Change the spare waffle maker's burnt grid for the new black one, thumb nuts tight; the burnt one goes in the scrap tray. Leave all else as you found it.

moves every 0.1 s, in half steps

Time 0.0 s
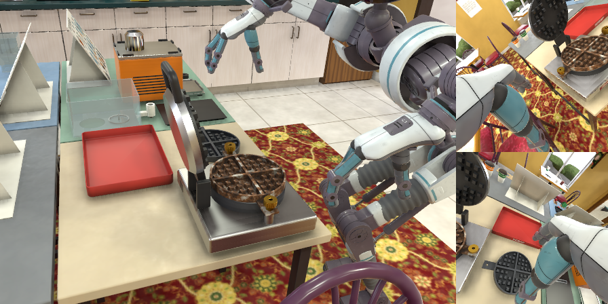C530 R509586529500600500401500489119t521486652i530630654m506630655e521542646 L570603399501600500600500510119t521513652i530370654m506370654e679625396

hold
R500502500
Re500498500 L500502500e503498503
Re501494501 Le506494505
Re501490501 Le509490508
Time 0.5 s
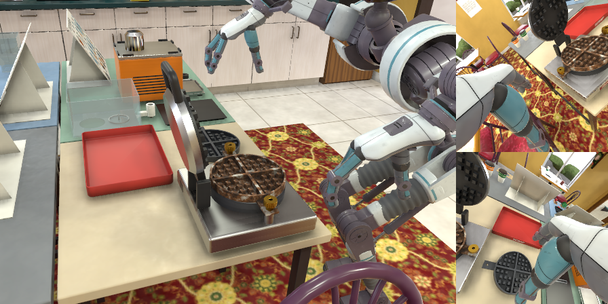C530 R509586529500600500401500489119t521486652i530630654m506630655e521541646 L570604399501600500600499510119t521513652i530370654m506370654e680624396

Re501488501 Le510488509
R500502500e503484503 L500502500e513486512
Re503482503 Le515486513
R500502500e503482503 Le516484515
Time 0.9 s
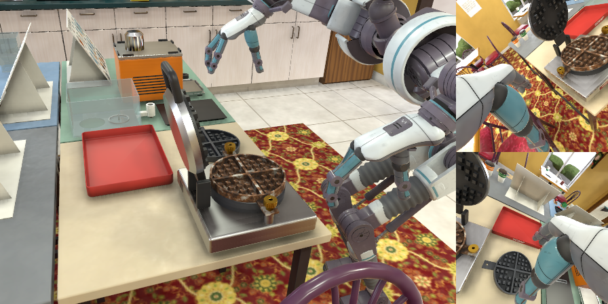C530 R509586529500600500401500489119t521486652i530630654m506630655e521538646 L570604399501600500600499510119t521513652i530370654m506370654e682621398

Re503482503 Le516482515
Re503480503 Le516482515
Re501482501 Le515484516
Re501482501 Le515482516
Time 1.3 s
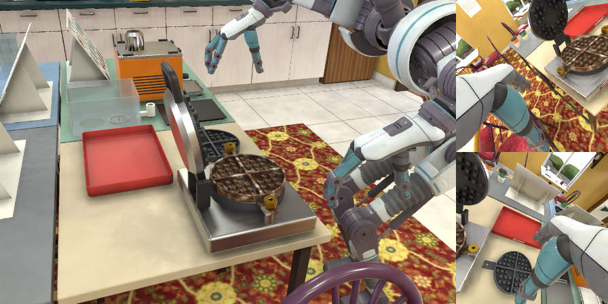C530 R509587529500600500401500489119t521486652i530630654m506630655e521534646 L570604399501600500600499510119t521513652i530370654m506370654e685618401

Re501480501 Le515480516
Re501480501 Le515482516
R501500501e501480501 Le512482516
R501500501e501478501 Le512482516
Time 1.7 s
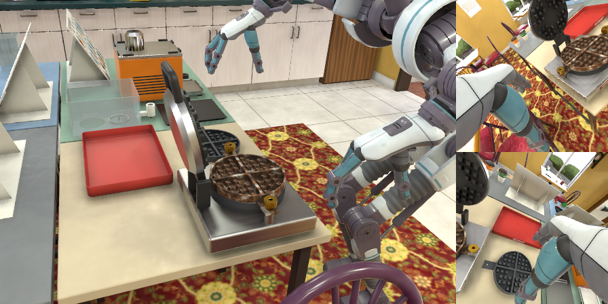C530 R509587529500600500401500489119t521486652i530630654m506630655e522530646 L570604399501600500600499510119t521513652i530370654m506370654e688614404

R500498500e503476500 L500498500e512480516
Re503478500 Le511480515
Re503482500 Le508484512
R500500500
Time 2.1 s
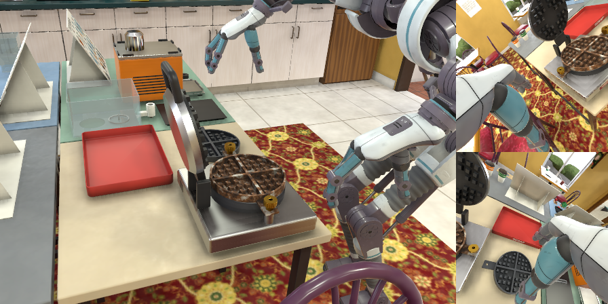C530 R509587529500600500401500489119t521486652i530630654m506630655e522525646 L570604399501600500600499510119t521513652i530370654m506370654e690610407

R500498500e501494501 L500498500e503496506
hold
hold
hold
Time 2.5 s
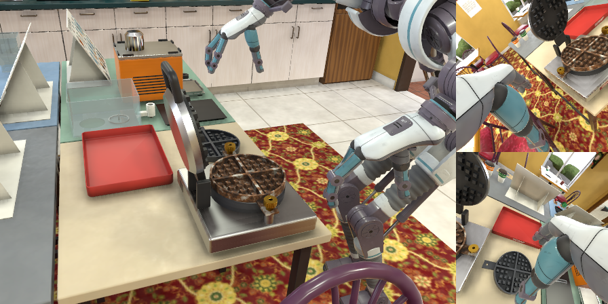C530 R509587529500600500401500489119t521486652i530630654m506630655e522524646 L570604399501600500600499510119t521513652i530370654m506370654e691609408

hold
hold
Li499500500m500508500
Li496500500m500539493
Li493500499m501567467
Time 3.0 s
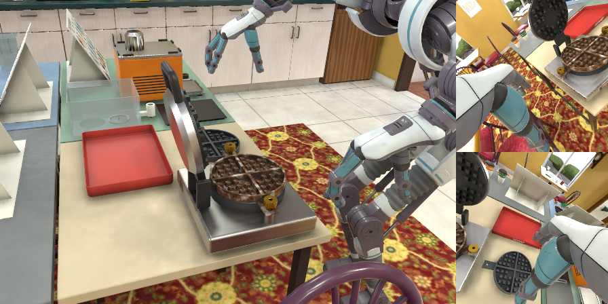C530 R509586529500600500401500489119t521486652i530630654m506630655e522524646 L570603399501600500600500510111t521514652i527371654m506395652e691609408

Li493500499m502563446
Lm502535452
Lm501511473
Lm501504490
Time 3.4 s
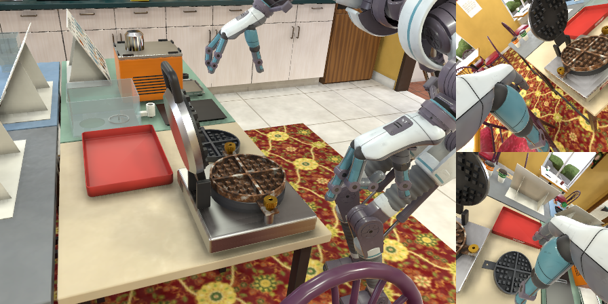C530 R509586529500600500401500489119t521486652i530630654m506630655e522524646 L570603399500600500600500510086t521514652i522371653m508445598e691609408

Lm501501494
hold
Rm500499500
Ri497500500m500482500
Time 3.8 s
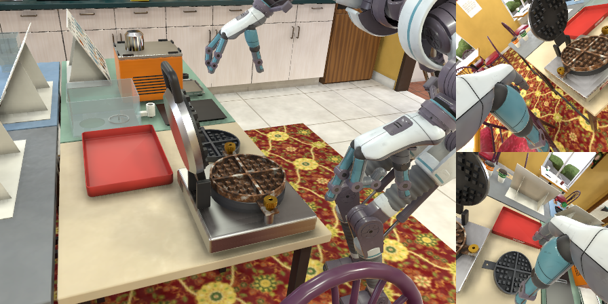C530 R509586529500600500401500489119t521486652i530630654m506630655e522524646 L570603399500600500600500510085t521514652i522371653m509446594e691609408

Ri494500500m500450485
Ri493500499m502433457
Ri494500499m503445442
Rm503474455
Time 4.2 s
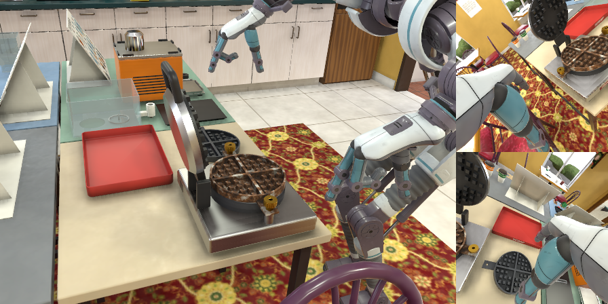C530 R509586529500600500401500489087t521486652i522629653m508557606e522524646 L570603399500600500600500510085t521514652i522371653m509446594e691609408

Ri499500500
Rm500499493
hold
hold
R499516475500492500500t500503501i500491502 L475506518500510500500t500497501i500510502
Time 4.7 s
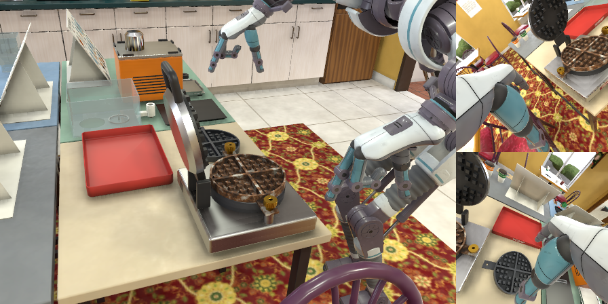C530 R509586529500600500401500489086t521486652i522629653m508555593e522524646 L570603399500600500600500510085t521514652i522371653m509446594e691609408

R498534449500486500500t500506502i500487502 L449512535500520500500t500494501i500513502
R495554425500480500500t500509501i500486501 L424520550500528500500t500491501i500515501
R493560413500476500500t500511501i500488500e474530433 L412524558500534500500t500490500i500512500
R494564408500474500500t500511500i500490500e476532429 L408524562501536501500t500490500i500511500
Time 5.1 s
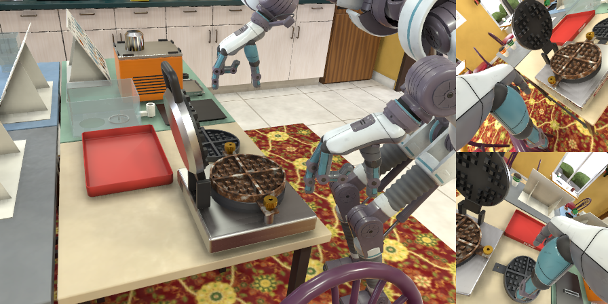C530 R508596515500600500403500476068t522496654i522613655m508555593e518530635 L556607408501600499600499491068t522505653i522387654m509446593e682603400

R494562408499474499500t500510500i500489500e479534434 L409520564501536501500t500489500i500510500
R496560410497474500500t500510500i500489500e482540437 L411520562502534504500t500489500i500511500
R496558415497474500500t500510500i500489500e486538438 L414520562502534504500t500489500i500511500
R497558429497478500500t500510500i500489500e489540452 L426528552503530503500t500489500i500511500
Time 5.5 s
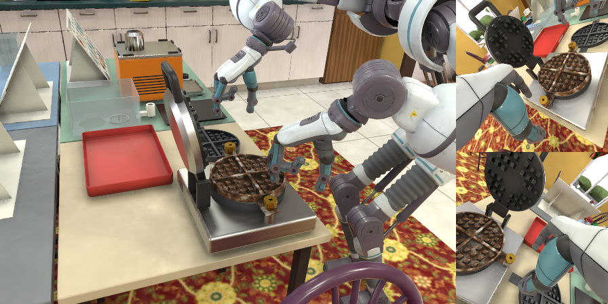C530 R507607498500600501408501461051t522506654i522601655m508555593e514537620 L540611419501600499595499470050t522493653i522399654m509446593e667590389

R496554448497482500500t500509500i500495500e494536462 L442530539503526503500t500488500i500505500
R499550469497486500500t500509500i500495500 L466538526502520504500t500489500i500505500
R499540486497488500500t500510500 L482536514502516504500t500501500i500501500
R503524497t500502500i500496500 L495524506t500493500i501512499m500500498
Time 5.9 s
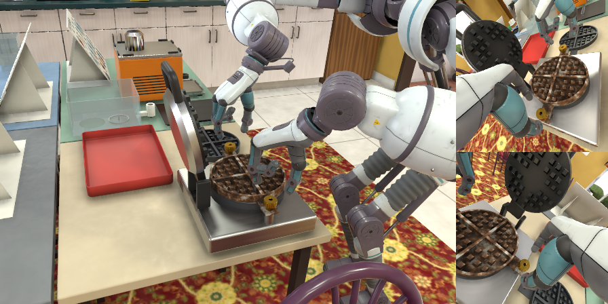C530 R507619489501600501414501449034t522519654i522593655m508555593e513544615 L529619426501600499588499453033t522480653i522408654m509446593e659582385

R500508500499498501500t501515498i502482497m500500497 L499508501t500501500i500501500m500500499
Rt500501500i500499500m500500501 Lt500495500
Rt500502500m500500501 Lt500495500i500501500
R500502500 L500502500t500496500i500498500
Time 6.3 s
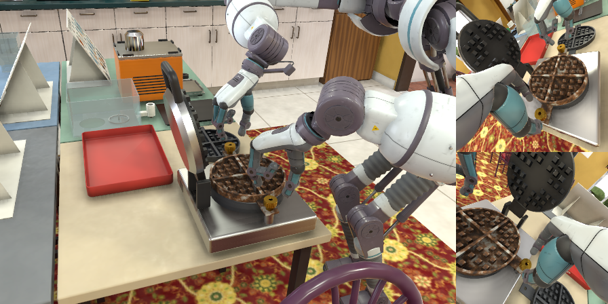C530 R507620488500600500414500448025t522525653i522587654m508554593e513545615 L529620427500600500588500452029t522477653i522410654m509446592e659583385

R500512503 L501514501t500498500
R500524503 L503526500
R500530503 L504532498
R499528501e500512500 L501530499
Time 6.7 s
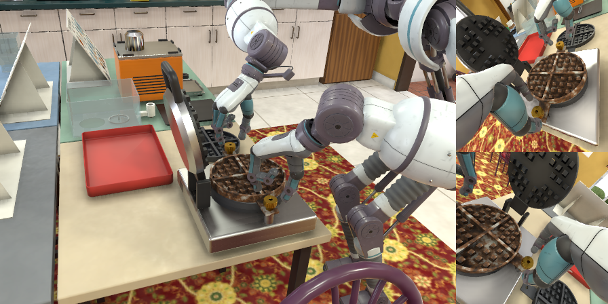C530 R507624489500600500414500448028t522524653i522590655m508554593e513548616 L530624427500600500588500452027t522475653i522409654m509446592e660585386

R499524501e500508500 L501528499
R499520501 L500524500
R500516503 L500520500
R500512503 L499514499
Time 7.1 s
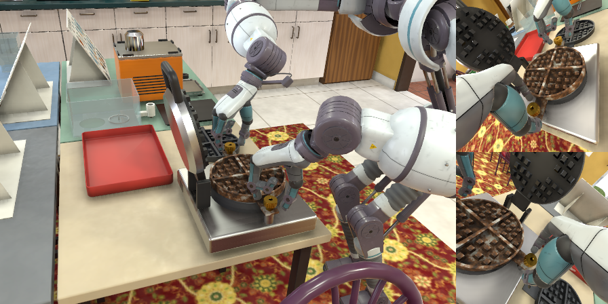C530 R506628489500600500414500448028t522524653i522590655m508554593e513550616 L530629426500600500588500452028t522475653i522409654m509446592e661587387

R500508500
hold
R500500500
Rt500502500i500499500 Lt500499500i500501500
Rt499506500i500495500 Lt500495500i500504500
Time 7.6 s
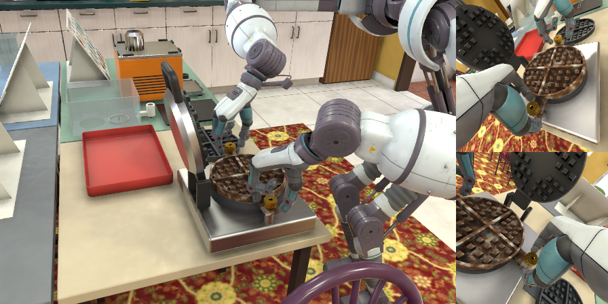C530 R506629489500600500414500448028t522525653i522590655m508554593e513550616 L530630426500600500588500452027t522475653i522409654m509446592e661587387

hold
Rt500505500i501495500 Li500504500
Rt500505500i500495500 Lt499496500i500504500
Rt500504500i500495500 Lt499496500
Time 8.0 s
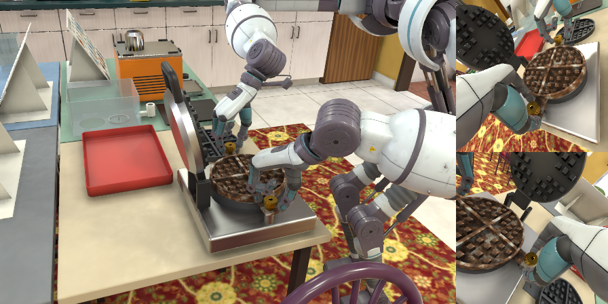C530 R506629489500600500414500448019t521531653i523585655m508554593e513550616 L530630426500600500588500452020t522470653i522414654m509446592e661587387

Rt500505500i499500500 Lt500496500i501504500
Rt500505500i500501500 Lt500496500i500504500
Rt500505500 Lt500496500
Rt500505500 Lt500496500i500504500
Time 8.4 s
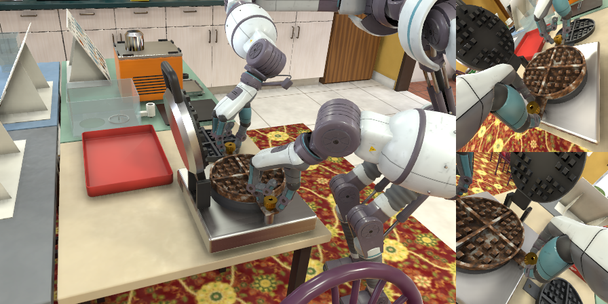C530 R506629489500600500414500448013t521537654i522586655m508555593e513550616 L530630426500600500588500452014t521466653i523418655m509446592e661587387

Rt500505500 Lt500499500i500501500
Rt500501499i500497499 Lt501493498i501507498m500500499
Rt500507498i501490498m500500498 Lt501486496i502513496m500501496
Rt501514495i502484496m500499496 Lt502482495i503517495
Rt502519494i503480495 Lm500500496
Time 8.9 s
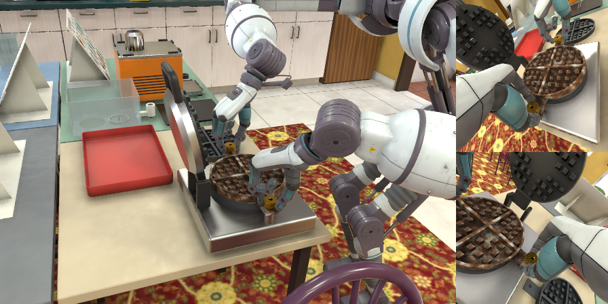C530 R506629489500600500414500448009t521539653i523583655m509554590e513550616 L530630426500600500588500452010t522464653i523420654m509446589e661587387

Ri503482495m500500496 Lt502482495i503517495m500500496
Rm500500496 Lm500500496
Rm500500496 Lm500500496
Rm500500496
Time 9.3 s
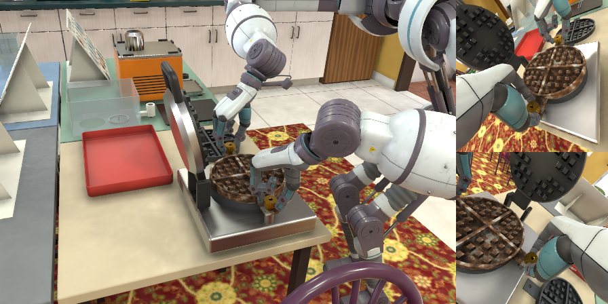C530 R506629489500600500414500448008t521540653i523583655m509554586e513550616 L530630426500600500588500452010t522464653i524420654m509446584e661587387

R500498500500496500500 L501500501500498500500m500500496
R500498500500480500500m500500496 L501500501500482500500
R500498500500462500500e503486530 L501498501500462500500
R500498503499444499500m500500496 L501498501500444500500m500499498
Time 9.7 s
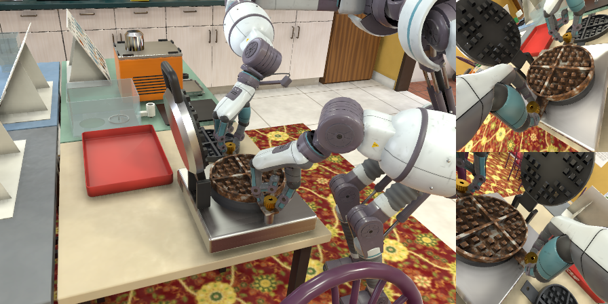C530 R506629490499600501425500433009t521540653i523583654m509554581e513549618 L530630426500600500595500468010t520463653i524420654m509446581e662589388

R500500503499434499500e506472538 L501500501500432500500
R500500503500428497500 L501498501500426500500
R500500503500426497500t502517495m500502499e502442510 L500498503499426499500t504483495m500499499
R500500503498432496500e501444501 L500500503499434499500
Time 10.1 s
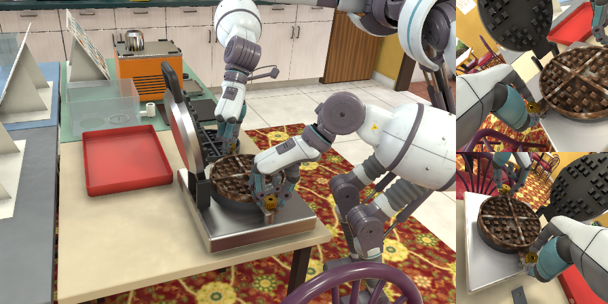C530 R506629490499600501468501405009t521541653i523584655m509555579e514541623 L530630426500600501598499519011t520463653i524420654m509445579e662596391

R500498503498442496500 L500498503497442500500
R501498501497458497500 L500498503497458500500
Re500504500 L500498503499478501500
hold
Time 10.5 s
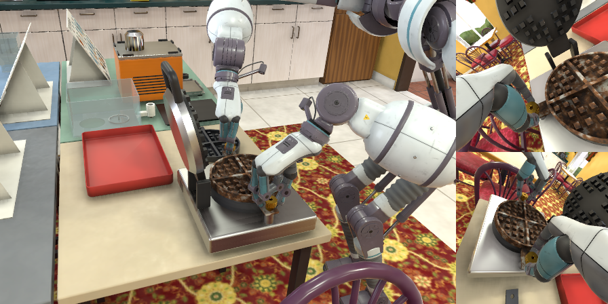C530 R505629490499600499491499400009t521541653i523584655m509556579e514538623 L530630426499600500590501543011t519464653i524420654m509444579e658600392

R503498500501498499500 Lt506482495i502516496
hold
hold
hold
R503500503t501508498i501490498 L503500503t503491498i501508498
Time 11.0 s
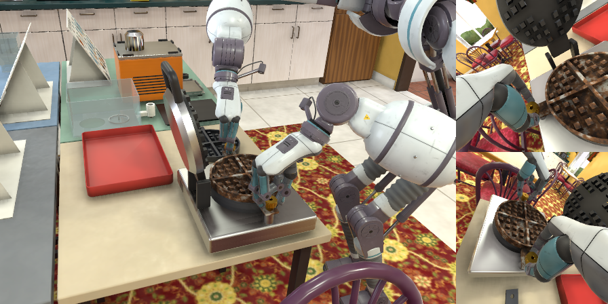C530 R505629490500600500492500400009t521541653i523584655m509556579e514538623 L530630426499600500591501542011t520464653i524420655m509444579e658600392

R503502506t500499500i500499500 L504502504500500497500t499500500i501500500
R502506510i500501500 L510502507t500501500i500499500
R501508514t500499500 L516504506
R509510517t500498500i500499500 L523506502t501502500i500501499
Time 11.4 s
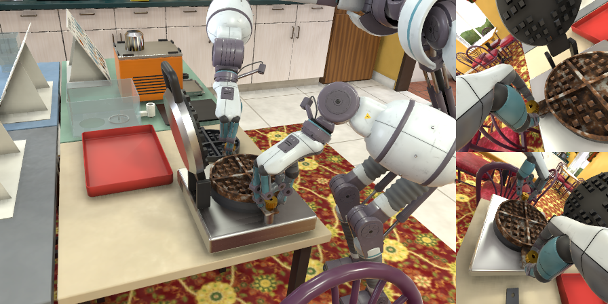C530 R505630491500600499492499400012t521540653i522589655m509556579e514538624 L531630427500600500590500543015t520464653i523414655m509444579e659600392

R515510516i500497499 L527506495t500502500i500504499
R521508516t500494500i500498499m500500501 L529508492t500506500i500504499m500500501
R521506519t500490500i500497499m500499506 L528506493t501507500i500505498m500501506
R517504523m500500507e503490514 L527504500i500506498m500502509
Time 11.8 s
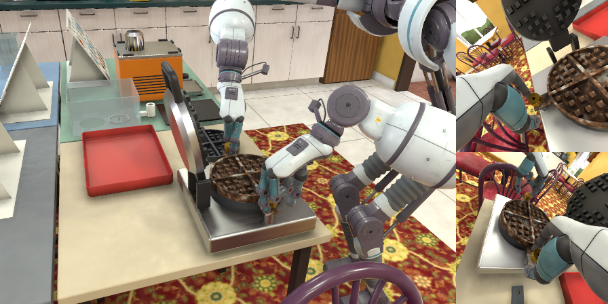C530 R509631493500600499492499400021t521535653i521597655m509556580e515538626 L536631425500600500590500543023t520469653i522407655m509445580e665601394

R513502528t501493500i501494499m500500507 L527502506i500507498m500502509
R507502531i501491499m500500507 L527500512i501508499m500500507
R499502534i501488499m500499506 L525498517i501509499m500499505
R486500530i500488499m500499505 L517500526
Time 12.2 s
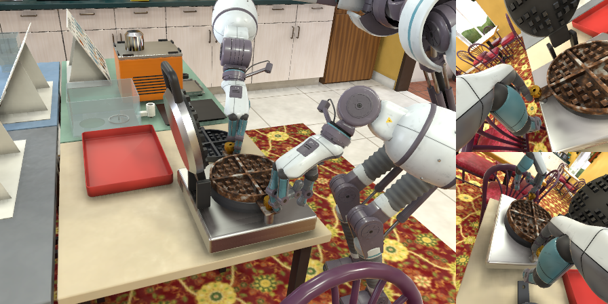C530 R511631497500600500493500400027t522528653i523595655m509555590e516537631 L541631426500600500590500543023t521472653i522411654m509446591e670603396

R473500524i499490499 L504500531i500504500
R461502516 L493502534m499500501
R451504509i497500500m500500501 L483504533i499498501
R452508502i496508501e498502493 L477506531i499496501
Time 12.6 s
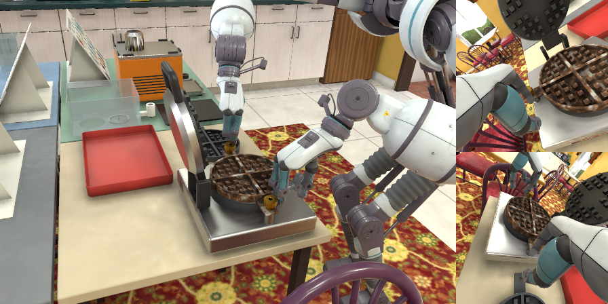C530 R506629502499600499494499400018t522528653i524578653m509554592e517538634 L541630433500600500590501543020t521472653i523417654m508446592e666603395

R461510492i496513501 L477506522i499495501
R479508478i496514501 L475504504i499495501
R493504469i496514501 L474502490e476492491
R506500467i496512501 L475500483i500498500e483492492
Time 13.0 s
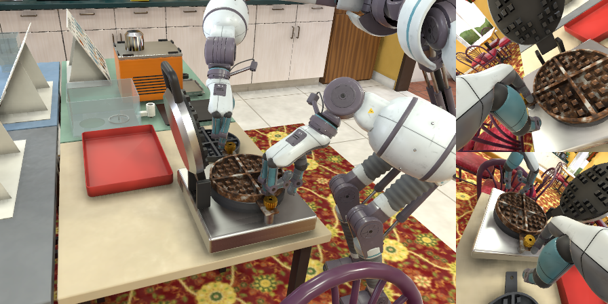C530 R500631500500600499492499400023t522528653i522588654m509555593e516539631 L537631435501600500591500542022t521472653i522414655m508446593e660602393

R511500470i497508500 L479500478e491494495
R514500475 L485500475i499496500e500496497
R516500479i498501500 L493500472i497494500e507496498
R518500486i500497500 L502500472i497495500e514496499
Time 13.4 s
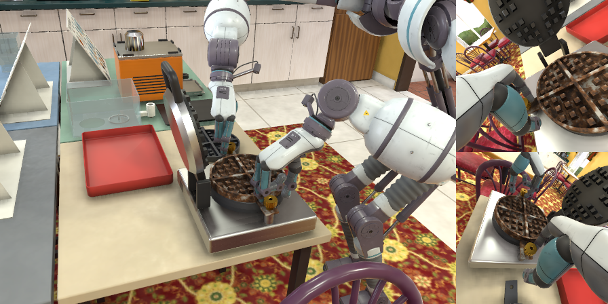C530 R503631494500600500492500400029t522528653i521598655m509555593e515538626 L532631432500600500591500542024t521472653i524411655m508446592e658601392

R520500493i501495500 L507502471e518498501
R521498498i501493500 L513502477i498503500e521500503
R528500502i501492500 L516500482i499506500e524502503
R522500509i501493500 L519500488i499507500e526502505
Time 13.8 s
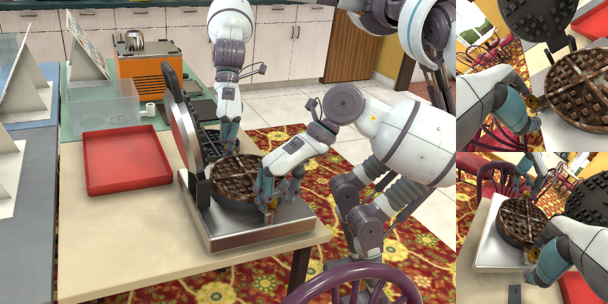C530 R507630492500600500492500400028t522527653i521596655m509555593e515537625 L534631426500600500591500542027t521472653i521405655m508446592e662600393

R519500515i501492499 L522500491i500509499e527504506
R514500521i501491499 L524500498i500510499e526506507
R512500525i501490499 L529500504500500500500i500510498e527506509
R506500529i501488499 L527500512i500511498
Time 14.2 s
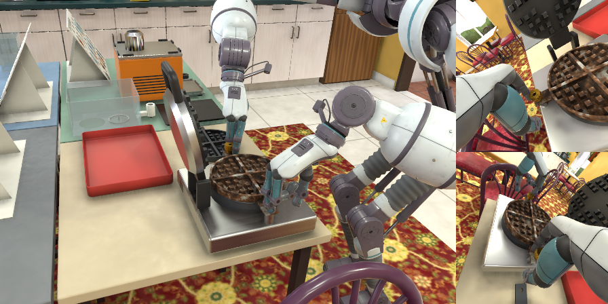C530 R511630495500600500492500400028t522527653i522597655m509555593e515537628 L538631425500600500590500543026t521472653i521407655m508446592e668601394

R499500534 L526498519i500511498
R484500532i500489498 L517500526i500510499
R473500524 L506500532
R461502513i498498499e502498504 L493502537
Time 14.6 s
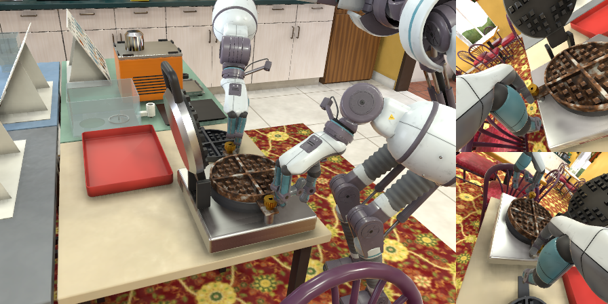C530 R510630500500600500493500400021t522527653i524582653m509555593e516537633 L542630429499600500590501543020t521472653i523418654m508446592e670603396

R454502506i497503501 L483504536i499499500
R453504501i496509502 L480508531i498497500
R461506492501504499500i496514502 L478506521i498495501
R478504480i496515501 L476502505i498494501
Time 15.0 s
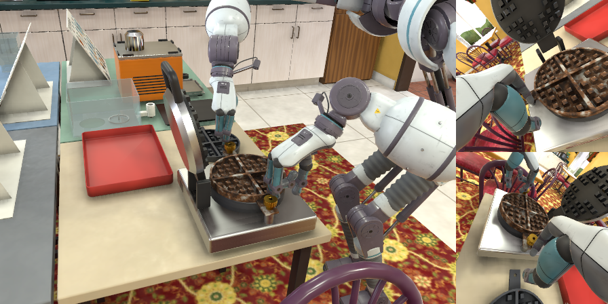C530 R502630502500600499492499400020t522528653i523581654m509555593e517538633 L539631436500600500591500543020t521472653i523417654m508446593e663602394

R493502469i496514501 L474498493i499495501
R504500466i496512501 L475500483
R511500467i497509500e493492466 L479500478i499496500
R513500474 L486500474i499494500
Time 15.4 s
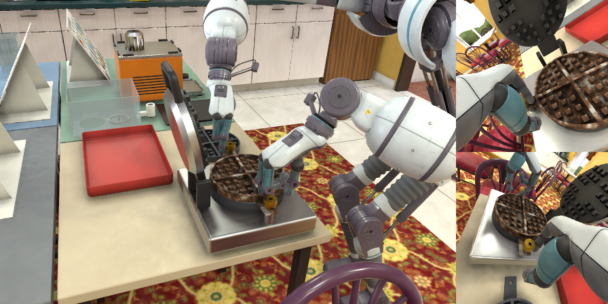C530 R501630496500600500491500400028t522528653i521597655m509555593e515538627 L534630434500600500591500542021t521472653i524417654m508446593e658601393

R515500481i498500500 L493500472
R518500486i500496500 L502500472i497494500
R518500492i501493500 L507502474
R513500495i501493499 L508502483i498502500
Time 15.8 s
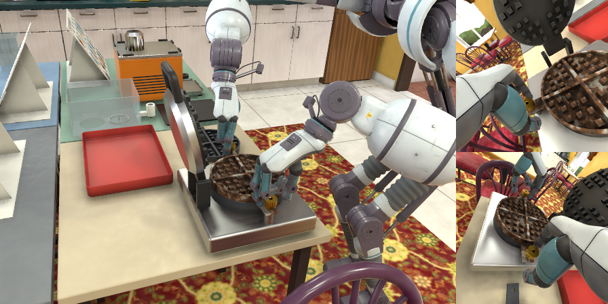C530 R504630493500600500492500400028t522527653i521597655m509555593e515537625 L532630429500600500591500542026t521472653i522406655m508446593e660600392

R506500500i501493499 L505500494i499505500
Ri501493499 Li499507500
Ri501493500 Li500508499
Ri501492500 Li500509499
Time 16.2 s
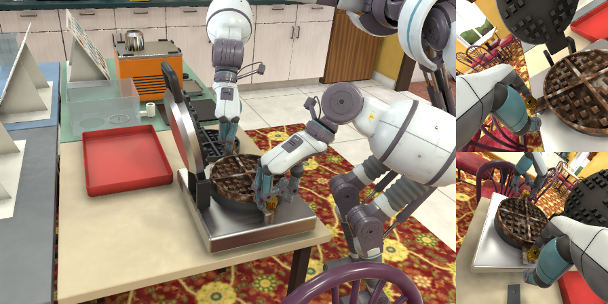C530 R505630492500600500491500400027t522527653i521594655m509555593e515537624 L533630428500600500591500542026t521472653i521406655m508446592e661600392

Ri501491500 Li500510499
Ri501491499 Li500511499
Ri501490499 L504500501i500512498
R510500507 L510500495i501512498
R517498508i502489498 L517500491i501513498
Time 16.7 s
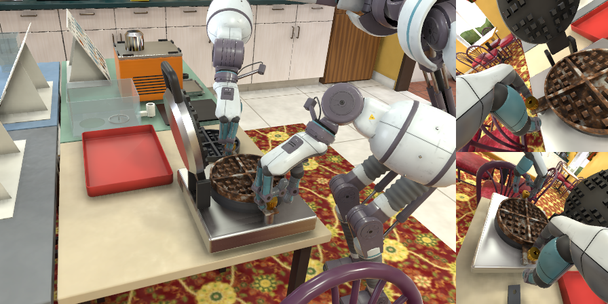C530 R506630492500600500491500400027t522527653i521594655m509555593e515537625 L533630426500600500591500542025t521472653i522408655m508446592e661600393

R525498512 L522500490i501513498
R522498517i502487498e503490511 L527500495i501513498
R515498525i501487498 L528498502i501513498
R510498528i501486498 L529498510i501513498
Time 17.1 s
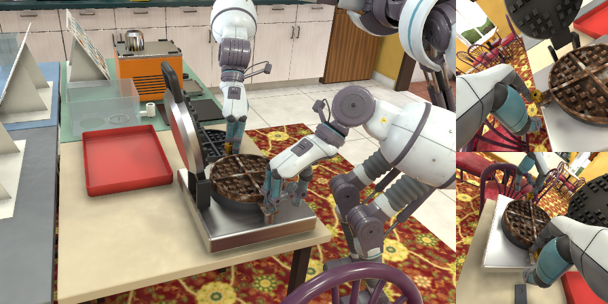C530 R511630494500600500492500400026t522527653i523592655m509555593e515536626 L538630424500600500590500543023t521472653i522412655m508446592e666601394

R503498532 L529500516i501512498
R493498534i500489498 L524500522
R484498529i499495499 L515500528i500505499
R473500521i498499500 L504502531i499501500e493494493
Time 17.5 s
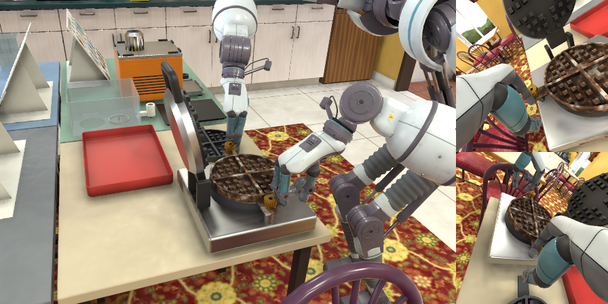C530 R510630500500600500492500400019t522528653i524579653m509555593e516536632 L542630429499600500590501543018t521472653i524422653m508446592e670603396

R464502510i498504500 L493504531i498497500
R459502503i497508501e500502500 L484504532i498494501
R459502498i497512502e498500493 L482504529i498492501
R463502490i496516502 L478504521i497491501
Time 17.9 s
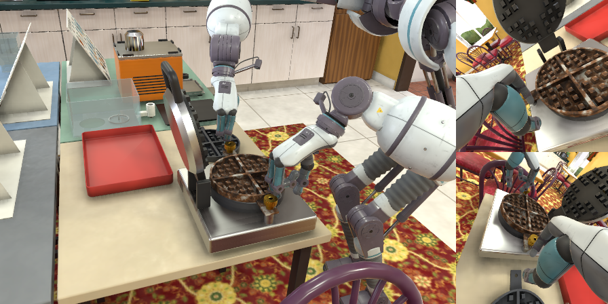C530 R504630502500600500492500400018t522528653i524578653m509555593e517536633 L540630435500600500591501543020t521472653i523418654m508446593e664601394

R479502478i496516502 L476502505i498493501
R494500468i496515501 L473500491i498494501
R505500464i497511501 L475500483i499497500
R511500467i497508500 L481500477i499497500
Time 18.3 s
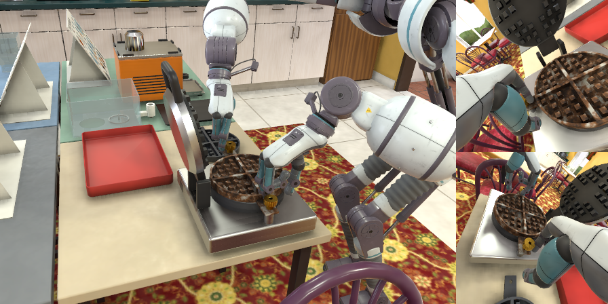C530 R501630496500600500491500400027t522528653i521596655m509555593e515537629 L534630434500600500591500542021t521472653i523416654m508446592e659600392

R514500475i498503500 L487500472i499495500
R516500482i499500500e496492480 L494500471i498494501
R516500488i500495500e498488485 L502500472i497496501
R519500491i500493500 L509502473
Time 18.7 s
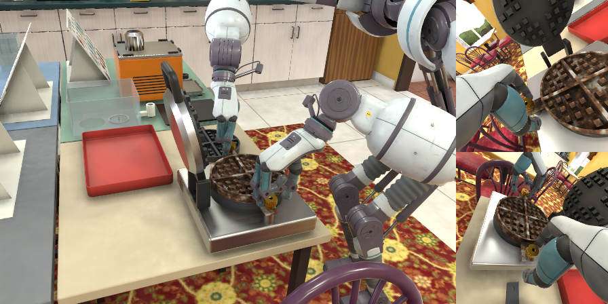C530 R504630493500600500491500400028t522527653i521597655m509555593e515536625 L533630429500600500591500542026t521472653i522405656m508446592e659600392

R521496498i501492499 L513500477i498504500
R523500505i501493499 L518502484i499506499
R520498510i501492499 L519500488i500508499
R519498515i501491499 L522500493i500509499
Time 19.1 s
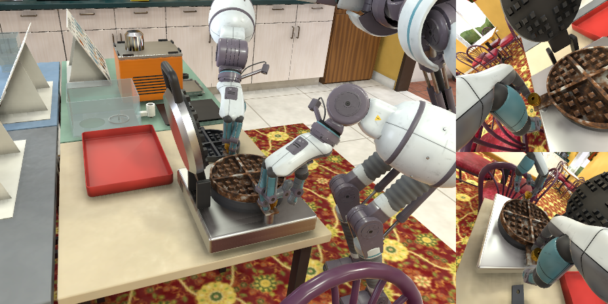C530 R508630493500600500492500400028t522527653i521596655m509555593e515535625 L535630425500600500591500542026t521472653i521406655m508446592e664600393

R514498521i501490499 L525500499i500509498
R510498525i501488499 L527500506i500510498
R503496532i501487499 L529500513i500510498e524500506
R496498534i500487498 L526498519i500510499
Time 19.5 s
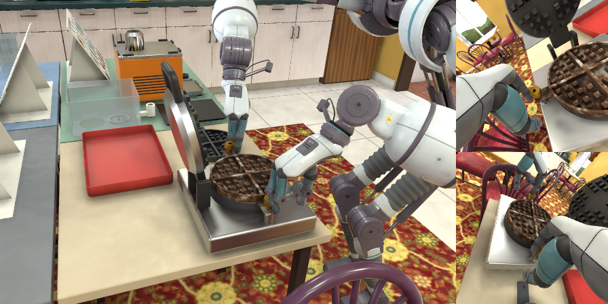C530 R511630496500600500492500400026t522527653i523592655m509555593e516535628 L540630425500600500590500543025t521472653i522409654m508446592e669601395

R483498530i500490498 L517498526i500509499
R471500523i499495499e505496518 L504500534
R461500513i498500500e503498511 L492502539
R455502505i497505501e500502500 L482506535i499499500
